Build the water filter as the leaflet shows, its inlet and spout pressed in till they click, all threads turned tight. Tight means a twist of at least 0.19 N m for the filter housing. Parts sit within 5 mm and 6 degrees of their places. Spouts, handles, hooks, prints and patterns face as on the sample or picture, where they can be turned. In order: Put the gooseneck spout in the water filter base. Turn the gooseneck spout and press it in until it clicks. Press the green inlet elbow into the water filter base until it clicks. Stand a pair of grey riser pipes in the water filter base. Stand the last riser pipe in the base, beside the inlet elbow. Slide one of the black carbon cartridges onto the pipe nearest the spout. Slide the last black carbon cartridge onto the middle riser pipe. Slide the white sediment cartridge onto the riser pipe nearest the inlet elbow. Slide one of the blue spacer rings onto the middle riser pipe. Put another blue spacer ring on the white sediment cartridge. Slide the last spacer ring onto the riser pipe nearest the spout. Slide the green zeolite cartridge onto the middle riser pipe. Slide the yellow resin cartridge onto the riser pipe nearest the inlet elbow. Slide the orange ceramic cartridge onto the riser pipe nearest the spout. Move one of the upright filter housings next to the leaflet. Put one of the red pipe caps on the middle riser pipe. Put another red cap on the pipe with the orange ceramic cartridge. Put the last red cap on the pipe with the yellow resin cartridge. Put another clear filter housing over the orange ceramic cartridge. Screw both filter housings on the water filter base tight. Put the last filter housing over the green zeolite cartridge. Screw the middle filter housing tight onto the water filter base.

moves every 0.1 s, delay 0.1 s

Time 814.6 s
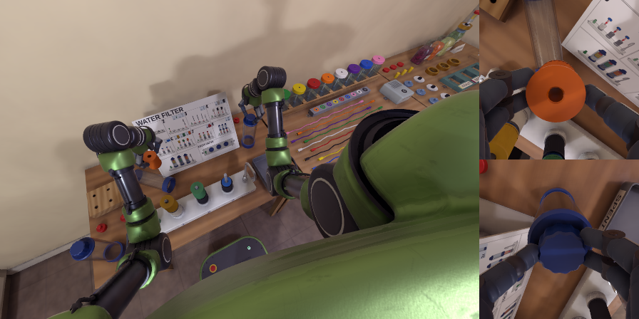C559 R512650393500600500578500438035t500475644i512527647m488527646e536643311 L422642337480597509554504584041t500528645i512470646m488470647e435646256

L573480487501505499500
L573481486502505499500
L573482486502506499500
L573484486502506499500
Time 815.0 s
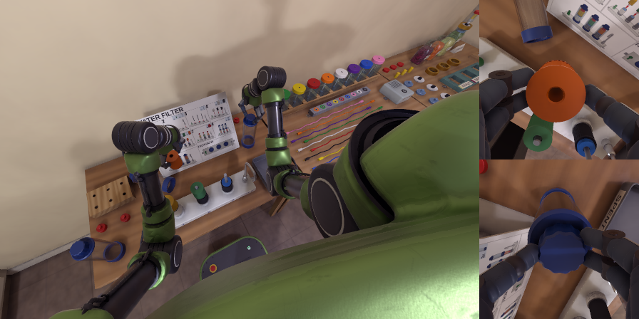C559 R512651393500600500578500438035t500475644i512527647m488527646e536643311 L444636333481597511559502581041t500528645i512470646m488470647e443646256

L573485486502506499500
L573489485502506499500
L573494485502506499500
L569505485502506499500
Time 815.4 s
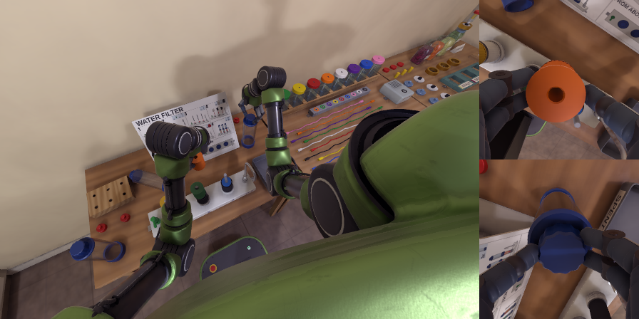C559 R512651393500600500578500438035t500475644i512527647m488527646e536643311 L467632329482597515564500577041t500528645i512470646m488470647e452646255

L562515486501506500500
L546522489501505500500
L530523492
L515517495500502500500t500479493m500520494
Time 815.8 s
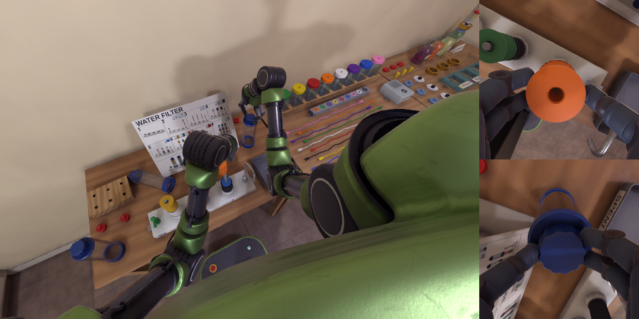C559 R512650393500600500578500438035t500475644i512527647m488527646e535643311 L484638326483597517568500573041t500528645i512470646m488470647e457647250

hold
L502503498
hold
hold
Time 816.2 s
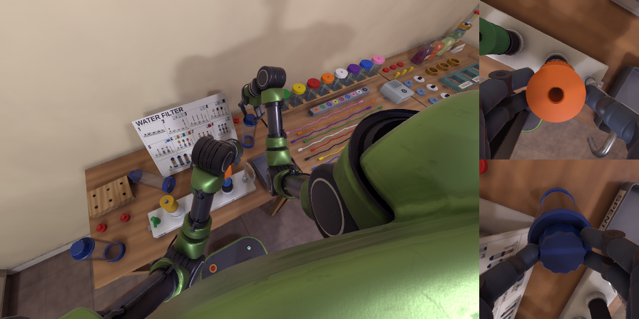C559 R512651393500600500578500438035t500475644i512527647m488527646e536643311 L486641325483597517569500573041t500528645i512470646m488470647e457648248

L500499498
hold
Rt500519494m500481494
R499498498 L499499498
R498498498 L498499498
hold
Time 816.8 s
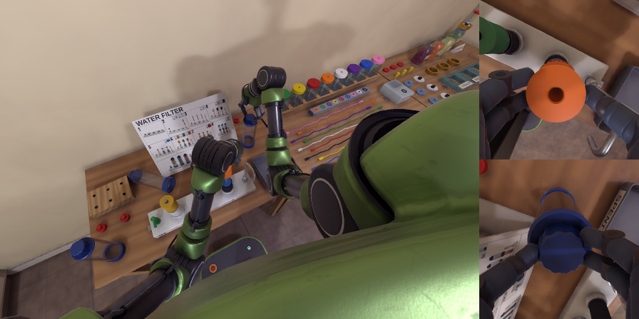C559 R512650393500600500578500438035t500475645i512526646m488527646e535643311 L486641325483597517569500573041t500528645i512470646m488470647e457648248

hold
hold
hold
L499506499499500500500
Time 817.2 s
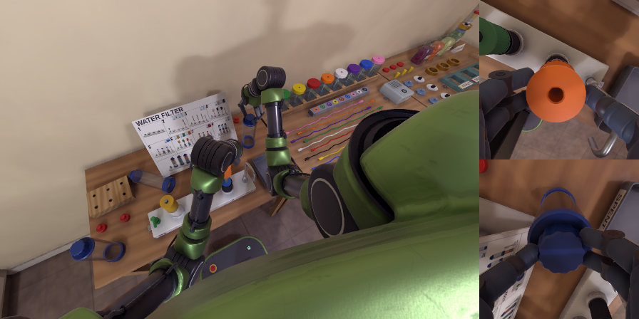C559 R512650393500600500578500438035t500475645i512526646m488527646e535643311 L486641325483597517569500573041t500528645i512470646m488470647e457648248

L499512500498500500500
L499516500
L500517500
L500522499
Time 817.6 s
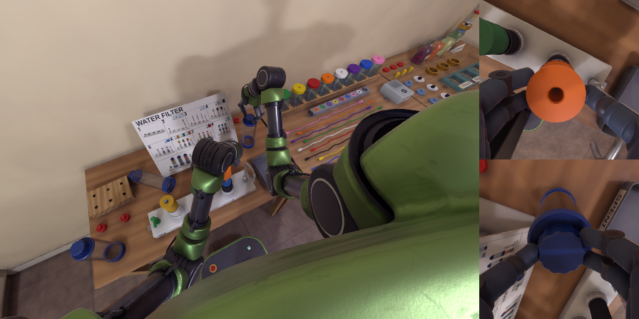C559 R512650393500600500578500438035t500475645i512526646m488527646e535643311 L485645325483597515569501573041t500528645i512470646m488470647e456649247

L500529499
L500535499
L499537499
L499532499
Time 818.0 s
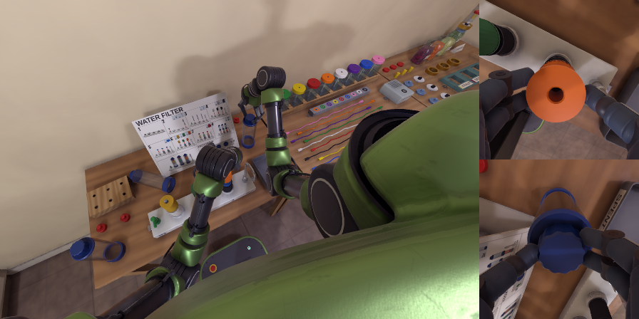C559 R512650393500600500578500438035t500475645i512526646m488527646e535643311 L486655326482597515569502573041t500528645i512470646m488470647e453651241

L499524499
hold
L500506499
hold
